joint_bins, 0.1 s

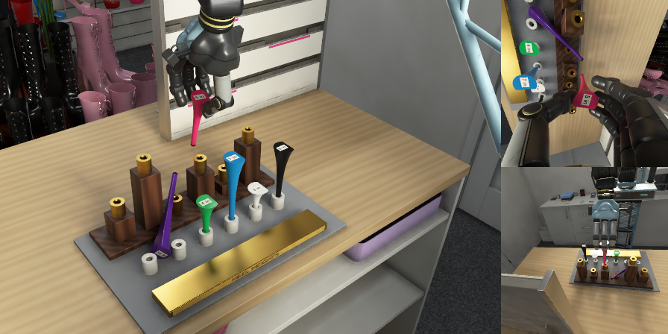R joints 6 37 2 92 2 34 -16, 864 -47 262, 30 2 -95, 94 17 30, 27, tips 0 -25 175, 30 20 177, 0 26 178, -30 20 177. Torso joints 667. Camera 34 353 736, 70 -44 -57, -51 -86 3

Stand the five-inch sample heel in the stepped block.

128 130 129 124 127 135 125 21 128 128 128 128 128 128 128 128 128 128 128 128 128
